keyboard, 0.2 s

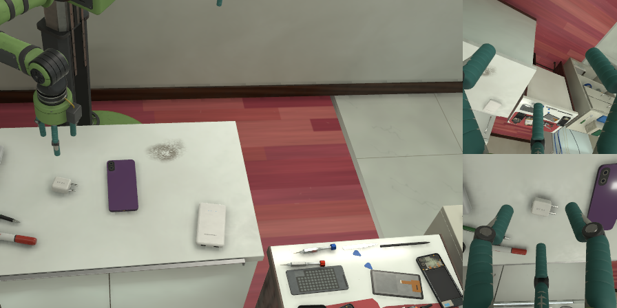R -260 1185 988, 0 100 0, 80 0 60, 66. L 69 1033 1405, 0 100 0, 45 0 89, 102. Camera 1323, 10 77 64, 99 -13 0

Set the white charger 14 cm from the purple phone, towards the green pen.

esc
